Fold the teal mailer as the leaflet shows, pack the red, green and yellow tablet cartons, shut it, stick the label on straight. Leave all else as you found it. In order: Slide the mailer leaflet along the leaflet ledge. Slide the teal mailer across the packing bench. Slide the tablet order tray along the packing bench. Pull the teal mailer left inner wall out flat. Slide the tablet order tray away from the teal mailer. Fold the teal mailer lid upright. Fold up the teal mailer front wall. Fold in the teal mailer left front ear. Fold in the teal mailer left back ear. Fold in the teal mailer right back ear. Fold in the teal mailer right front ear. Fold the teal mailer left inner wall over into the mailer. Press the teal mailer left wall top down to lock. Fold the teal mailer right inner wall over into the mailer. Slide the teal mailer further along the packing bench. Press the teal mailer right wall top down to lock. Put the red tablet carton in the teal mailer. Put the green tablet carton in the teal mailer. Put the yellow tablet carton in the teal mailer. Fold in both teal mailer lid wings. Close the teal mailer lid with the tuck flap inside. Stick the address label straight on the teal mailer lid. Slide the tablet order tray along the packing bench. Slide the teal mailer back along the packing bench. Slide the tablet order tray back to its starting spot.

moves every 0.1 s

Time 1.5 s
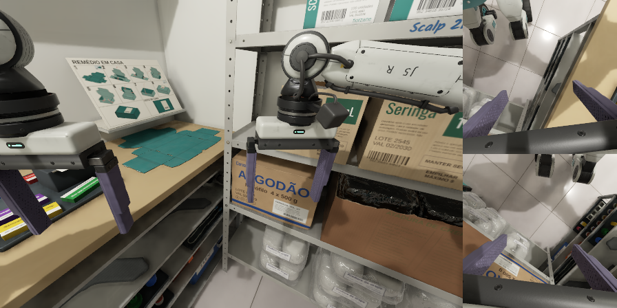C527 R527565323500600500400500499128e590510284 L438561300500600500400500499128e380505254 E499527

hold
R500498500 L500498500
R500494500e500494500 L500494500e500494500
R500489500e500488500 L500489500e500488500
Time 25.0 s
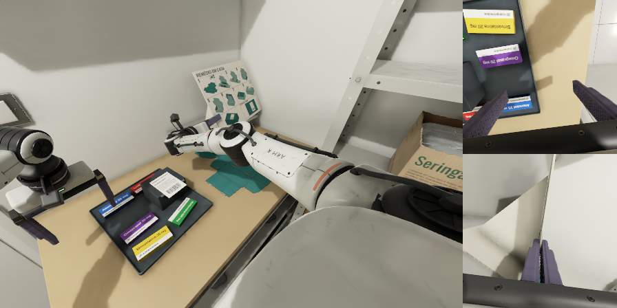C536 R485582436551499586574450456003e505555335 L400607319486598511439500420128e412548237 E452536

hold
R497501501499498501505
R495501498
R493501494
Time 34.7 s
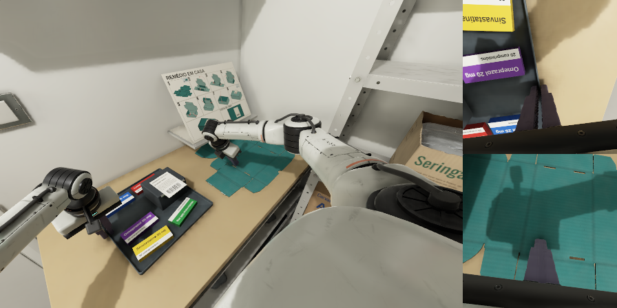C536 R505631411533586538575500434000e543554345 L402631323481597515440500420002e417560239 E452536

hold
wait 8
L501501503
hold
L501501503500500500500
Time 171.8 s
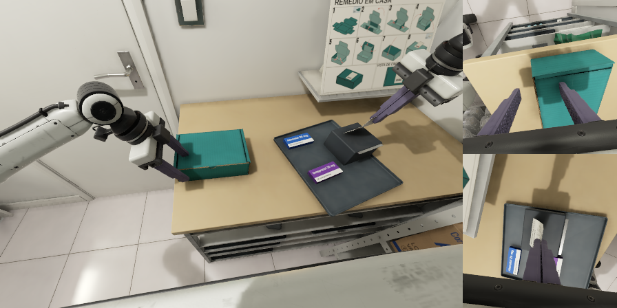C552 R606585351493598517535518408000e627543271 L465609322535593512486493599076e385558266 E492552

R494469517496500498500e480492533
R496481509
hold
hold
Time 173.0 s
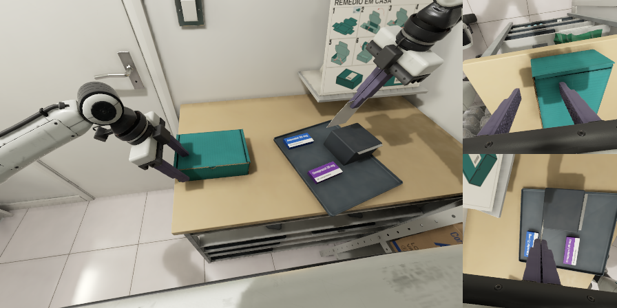C552 R584577354495598520529520406000e620544282 L465609322535593512486493599076e385558266 E492552

R439501496504505502500
R439501497504505502500e481504520
R439501497505505502500
R440501496505505502500e477500521
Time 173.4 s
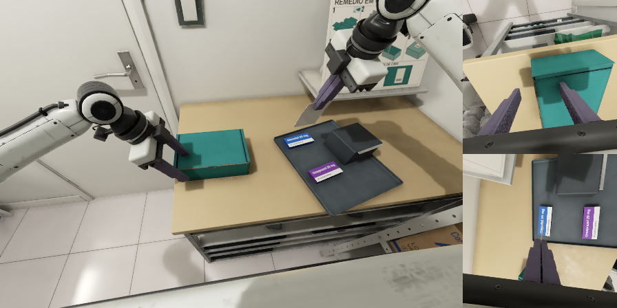C552 R557577353495596528521528406000e611546290 L465609322535593512486493599076e385558266 E492552

R440502496505505502500e472497523
R440501496505505502500e467498524
R440502496505504502500e466493523
R440503497506503502500e464494521
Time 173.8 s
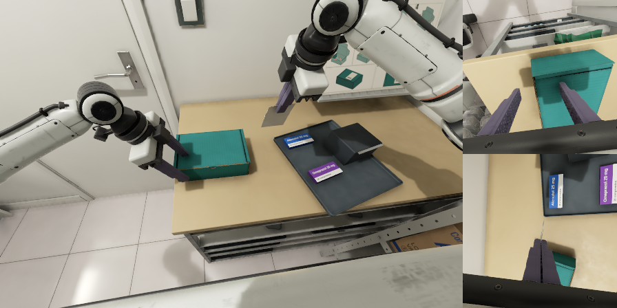C552 R530578351495593535514536408000e598544301 L465609322535593512486493599076e385558266 E492552

R440505497506503502500e458499520
R440507497506502502500
R440509497507500501500
R441511497507500501500
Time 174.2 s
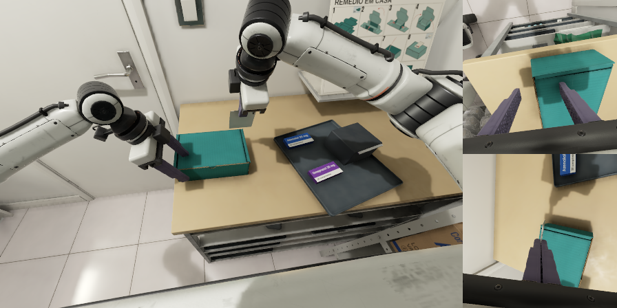C552 R504581349495589544511545411000e578545309 L465609322535593512486493599076e385558266 E492552

R443515496506500501500
R457517497
R480515498501499501500
R497514493503499502500
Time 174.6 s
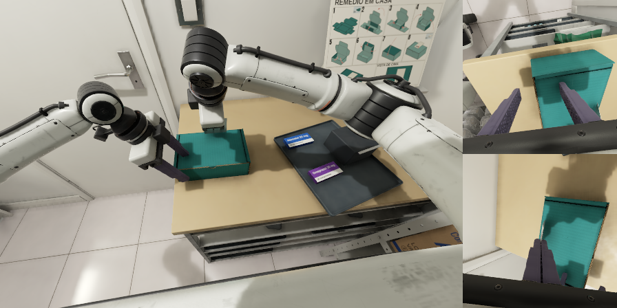C552 R486587348494587549510550414000e562547310 L465609322535593512486493599076e385558266 E492552

R504517482506500502500
R504523476505500501500
R503526478
R502526485492500498500
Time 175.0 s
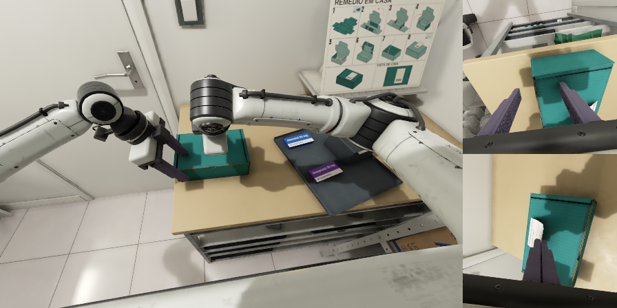C552 R487596339493583555509555417000e566554308 L465609323535593512486493599076e385558266 E492552

R501523492477500497500
R500517497468500496500
R500511499466500496500
R500506501468500497520
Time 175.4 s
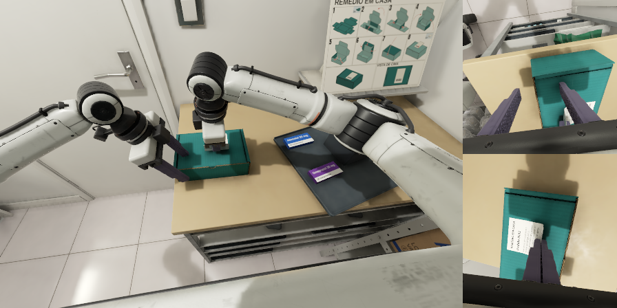C552 R487604337498599516511516402000e560555309 L465609322535593512486493599076e385558266 E492552

R499502501478500498500
R500501500491500499500
hold
hold
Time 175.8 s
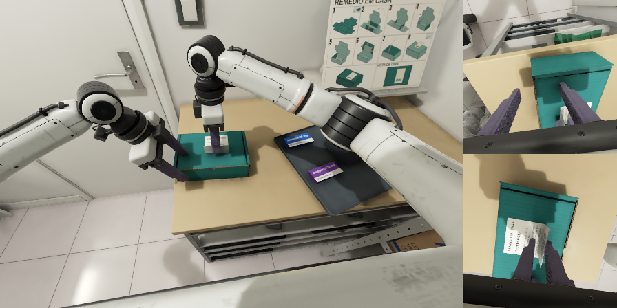C552 R487605337500600496512496401020e554553309 L465609323535593512486493599076e385558266 E492552

hold
R500500501500500500532
R501505500495500500500
R502510498489500498500
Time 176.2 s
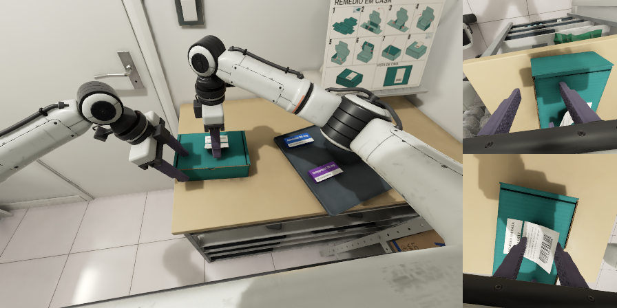C552 R488606337500600493512493401052e554553309 L465609323535593512486493599076e385558266 E492552

R503509495489500498500e491496500
R502503493494500499500e499495501
R502501490e505498501
R501501490e507498501
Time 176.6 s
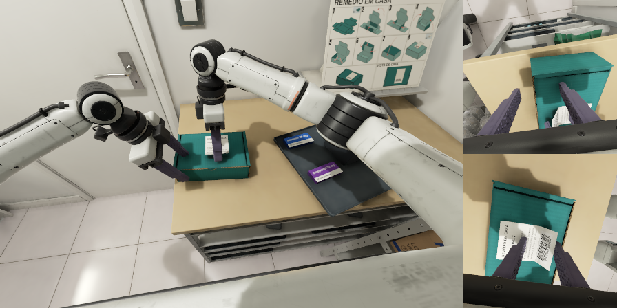C552 R488607334502599483512483402052e552552309 L465609323535593512486493599076e385558266 E492552

R501499492502500500500
R501496495506500501500
R500496497505500501500
R500498499502500500500
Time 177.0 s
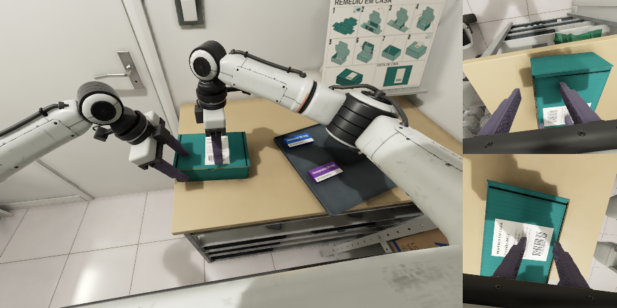C552 R489606331501599489512489401052e556552309 L465609323535593512486493599076e385558266 E492552

hold
hold
R499503507506503501500
R499506512511506501500
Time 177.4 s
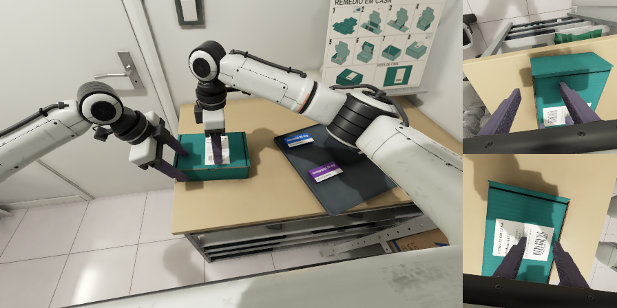C552 R489606332501600493510493401052e557552309 L465609323535593512486493599076e385558266 E492552

R500508509508505501500
R500508504
R500502501
R500495501
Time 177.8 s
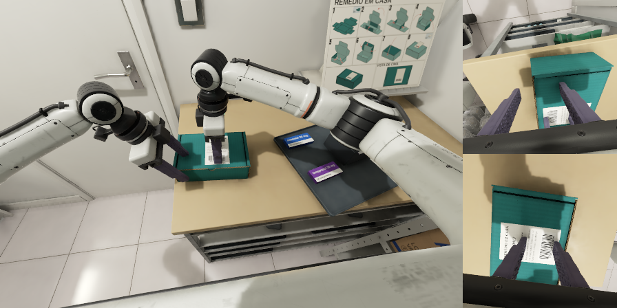C552 R489609335500600500506501400052e559553309 L465609323535593512486493599076e385558266 E492552

R499495507500500500500
R499498513
R499504510
R500507504
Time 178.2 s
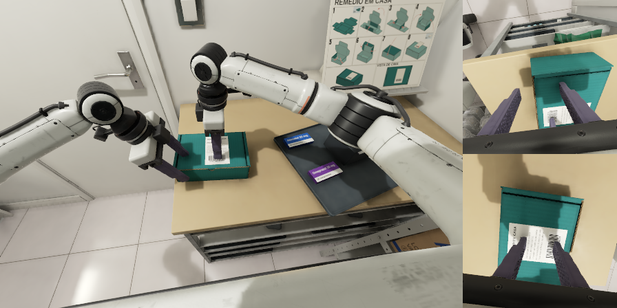C552 R488608338500600500506500400052e557552309 L465609323535593512486493599076e385558266 E492552

R500502500
R500495501
R499495507
R499499513
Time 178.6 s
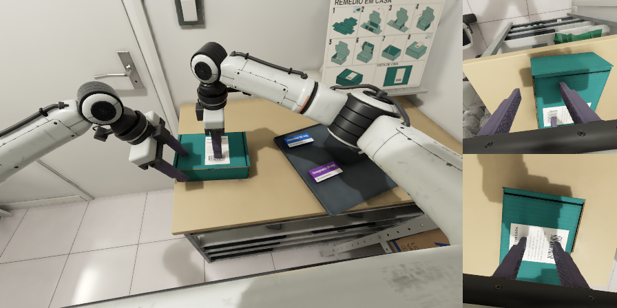C552 R488607339500600501506501400052e556551309 L465609323535593512486493599076e385558266 E492552

R499504510
R499506503
R500502500
R501496501
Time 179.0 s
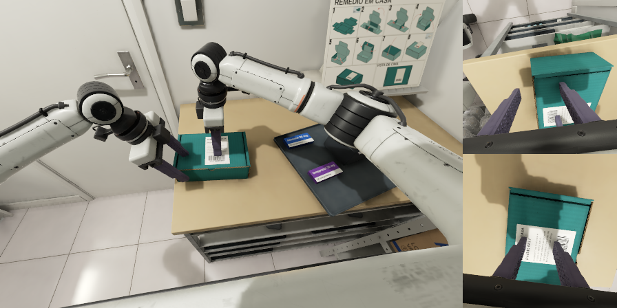C552 R488609342500600501506501400052e555551309 L465609323535593512486493599076e385558266 E492552

R500495508
R499498513 L498499499
R499504509 L488486496
R502505502500501500540 L476470492
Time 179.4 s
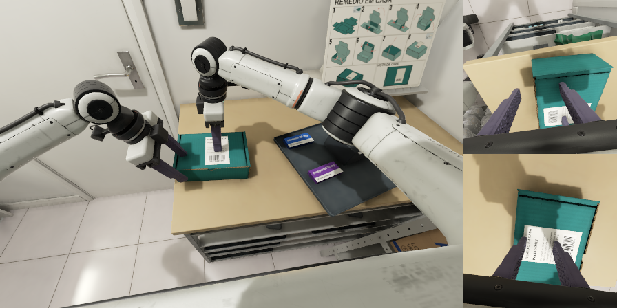C552 R488608345500600500506500400052e554550309 L463607322535593512485493599076e384557265 E492552

R513493494500504500540 L468465487
R526480489500507500540 L468470489499498500524
R539481484500511500540e544497499 L488482513494485500500
R548489480500514500530e553495496 L511493539490470499500
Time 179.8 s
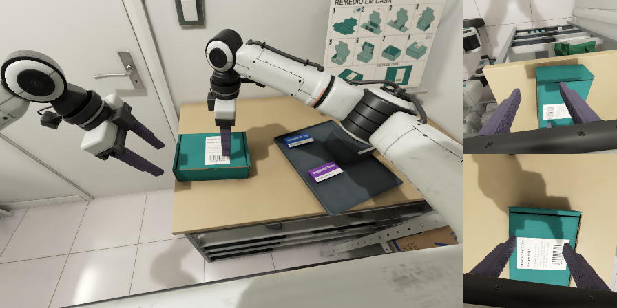C552 R498602341499600501495501400096e566550310 L452595321534593512476496597076e379551261 E492552

R554496478499516500500e558494491 L523498552488463499500
R556498476499517500500e558498485 L524498553488462499500
R557499474499517499500e555501480 L524499552489462498500
R557499475499517499500e553502475 L525500551489462498500
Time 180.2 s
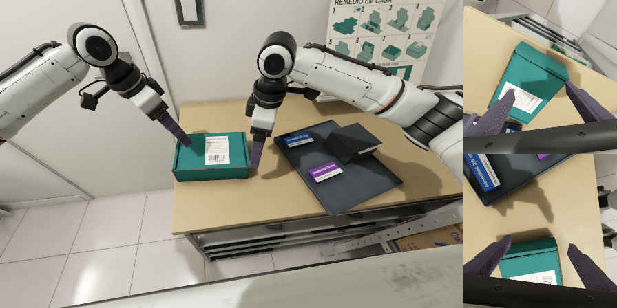C552 R522601331499600502471502404112e591549303 L462594343530595512429514569100e396549279 E492552

R557499475498517500500e552499470 L528504547489462499500
R557499475498516500500e551495465 L533508542489463499500
R554499476499516500500 L535513536490465499500
R551500478499515499500 L536516531491467499500
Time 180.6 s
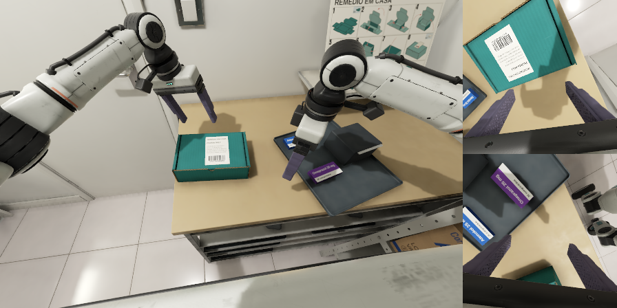C552 R546600320499600501448501415112e613547288 L475597361525596509404523518100e420545291 E492552

R551500477499515499500 L526512521495477500500
R554499476499516500500 L511505509499490500500
R555498475499517500500 L502501502501497500500
R556498475499516500500
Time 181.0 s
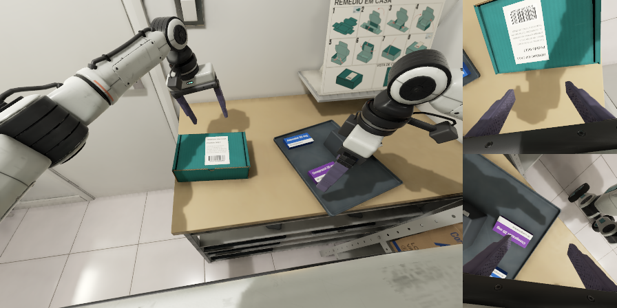C552 R570600310499600501429500430112e630541265 L481600366524597510403524496100e431544294 E492552

R557499476499516500500
R557499476500517499500
R555500478500516499500
R554502480500515500500
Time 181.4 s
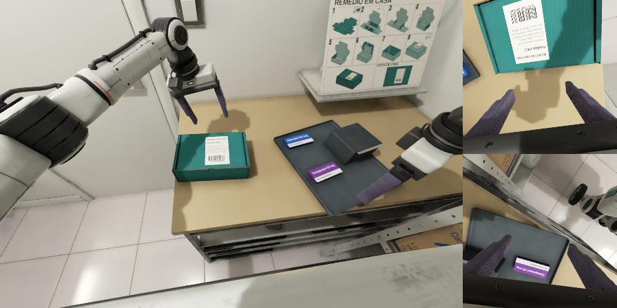C552 R594600300499600501414500449112e637527237 L482600366524597510403524496100e431544293 E492552

R551510488501512501500
R546520498502509501500e497490475
R542530509504506501500
R537537517505502501500
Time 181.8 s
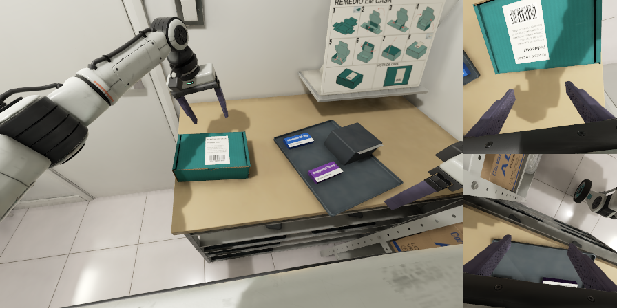C552 R615608298497600505407499462112e636521225 L482600366524597510403524496100e431544293 E492552

R525529514504501501500
R510513507502500500500
hold
hold
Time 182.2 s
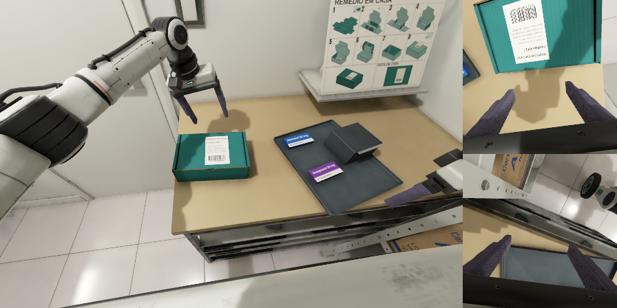C552 R621615302496600508407500463112e636522227 L482600366524597510403524496100e431544293 E492552

hold
hold
hold
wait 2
R499516504 L501517498
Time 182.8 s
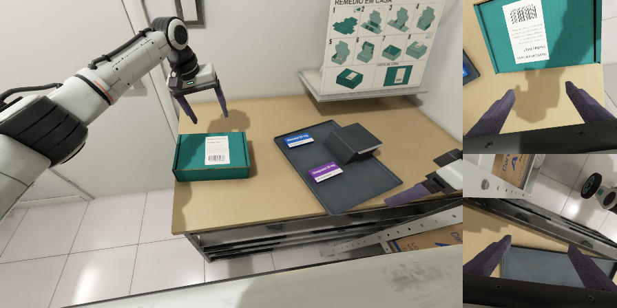C552 R621616302497600508407500463112e636522227 L482600366524597510403524497100e431544293 E492552

R497530507 L501534497
R496526509 L500540496e496518496
R496513510 L500533495
R495505511 L500520492
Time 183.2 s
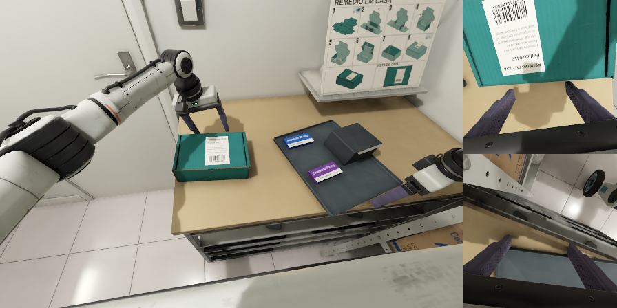C552 R619626306497600508407500463112e637526234 L482616364524597510403524496100e430551292 E492552

R494501514 L500508490
R489500522501502500500 L501501490
R483498533502503501500 L501501488
R478497541504505502500 L501502482499498500500
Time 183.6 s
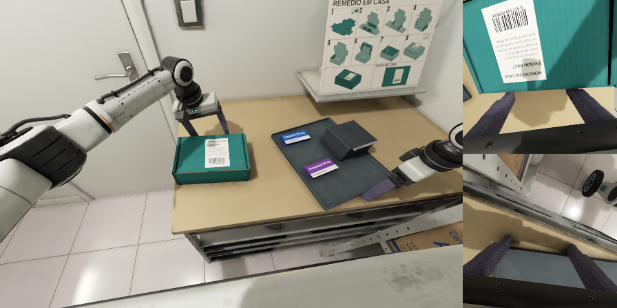C552 R616627312498600504407500464112e637530242 L482617359523597511403524496100e425555291 E492552

R478497539504506501500 L500503475499497500500
R479497539505506501500 L501502467
R484498531504506501500 L503501463500498500500e474507489
R485497531504506501500 L504501461499497500500
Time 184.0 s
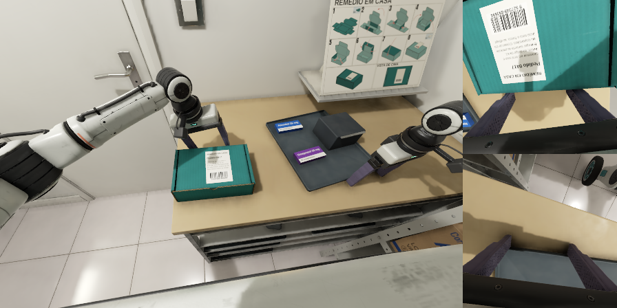C552 R609626324498600505404500471112e635537252 L483617344523597512403524492100e414558286 E492552

R485497532503506501500 L504501461499497499500
R484497534504506501500 L504501462499498499500
R485497533504506501500 L504501462
R488497528504506501500 L504501465499500500500
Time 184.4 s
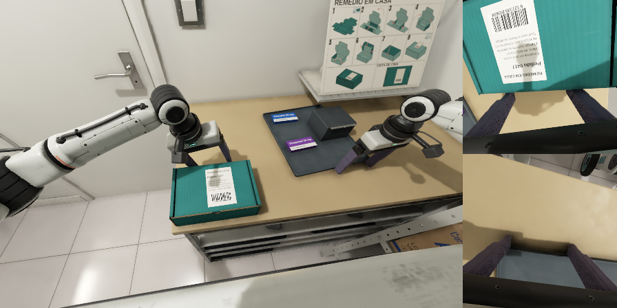C552 R604626334499600506403500477112e632542261 L485617327523596513404524489100e406562281 E492552

R491497521503505501500 L504501470
R495496506503504501500 L503501480
R498491494 L502497489
R502474495502500500500 L500479500e500487506
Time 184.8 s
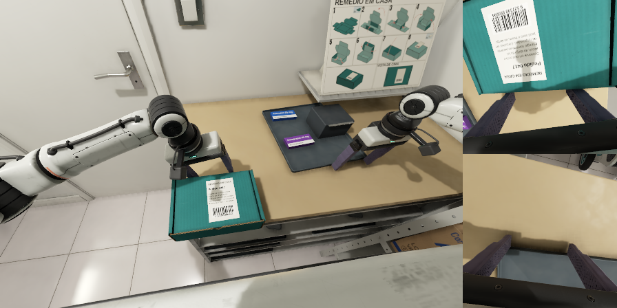C552 R602623334498600508402500480112e632542261 L486616319523597512404524489100e404563279 E492552

R504458500500495499500 L497459507
R506453509499487497500 L492455504
R509459514497479496500e494495517 L485461495
R513469521496472495500 L473471486
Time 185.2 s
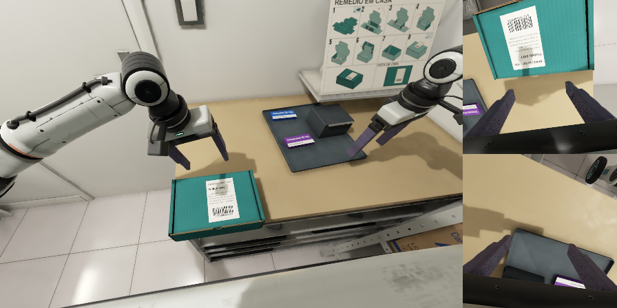C552 R606604339501600505410503457112e631539263 L481598319523597512404524489100e401554281 E492552

R515478526496467494500 L464481479
R517488529496464493500 L457489474499499500500
R519494532496463493500 L453492472
R520498533496463493500 L452494471
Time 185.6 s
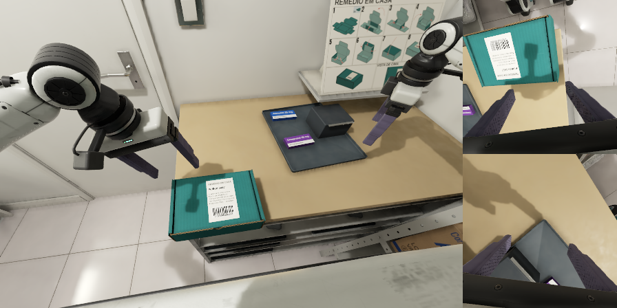C552 R614599352508600501446505416112e624540276 L462592308523597512404525488100e385552269 E492552

R520500534496463493500 L452495470
R520502534496464493500 L452494470
R519504533497465493500 L455494472
R517511529498470493500 L472497483
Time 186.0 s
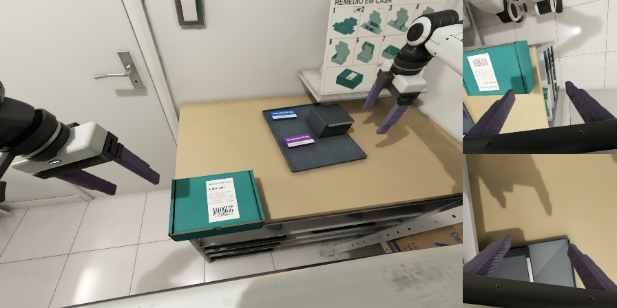C552 R622600366517599501496502400112e614540289 L442590296523597512404524488100e370548247 E492552

R514521524498476494500 L490500494
R510535517499484496500
R506541510500490498500
R503527504 L501500500500499500500
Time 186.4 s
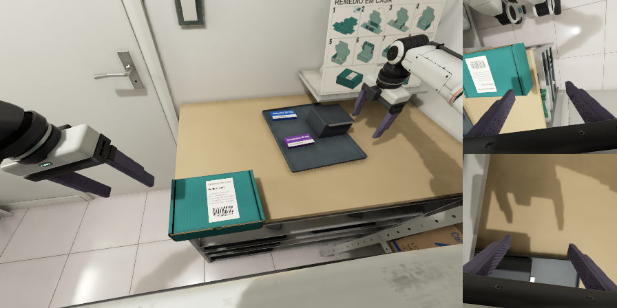C552 R625614372520598503518499402112e606544295 L441590295523597512404524488100e368547244 E492552

R501509501
hold
hold
R493517500500498503500e499503501
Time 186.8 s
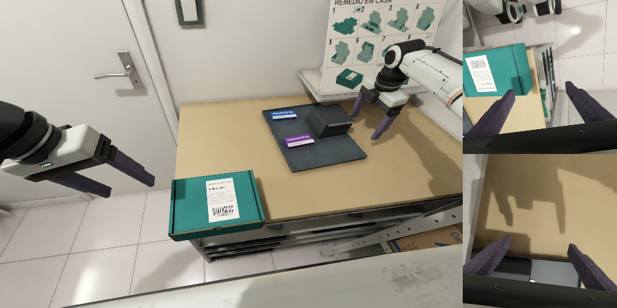C552 R625616372520598504518500402112e606545295 L441590295523597512404524487100e369547244 E492552

R486531499499497506500
R486526498499498505500
R489514498499499503500
R488505498500498503500
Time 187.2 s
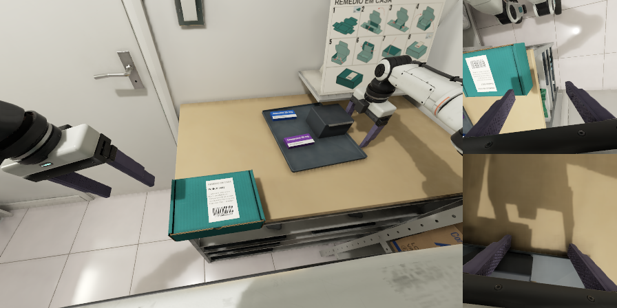C552 R620625371514599503521500402112e604548295 L441590295523597512404524487100e369547244 E492552

R485501497500496503500
R475501495499494504500
R466501494498494505500
R465500496498495505500
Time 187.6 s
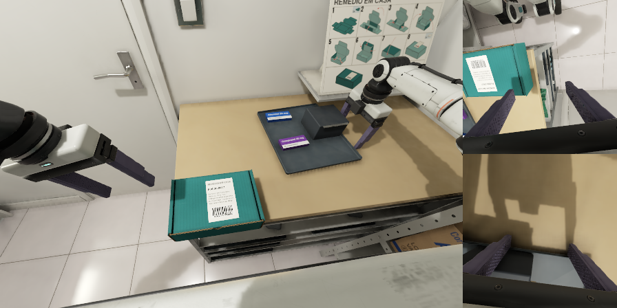C552 R612625369507600502522500403112e606549294 L441590295523597512404524487100e368547244 E492552

R466500497499496505500
R464500497499496505500
R462500497498496506500
R462500497498496507500
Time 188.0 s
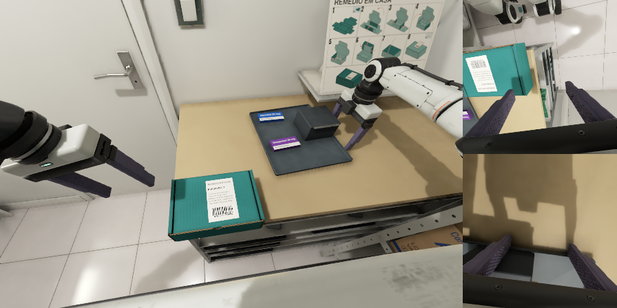C552 R603626368502600500521500402112e606550293 L441590295523597512404524487100e368547244 E492552

R462499497498496508500
R465499498498496507500
R471498499499497506500
R482498500500500504500
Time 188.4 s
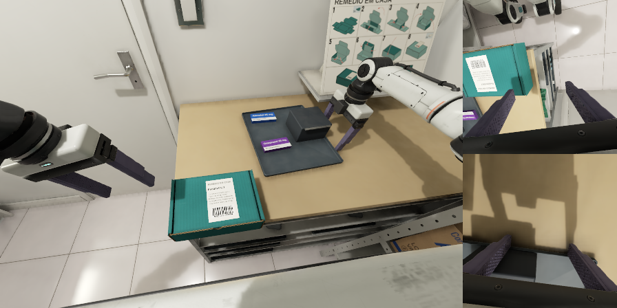C552 R594626368497600499520500402112e605551294 L441590295523597512404524487100e368547244 E492552

R496499501500503501500
R500500501
hold
hold
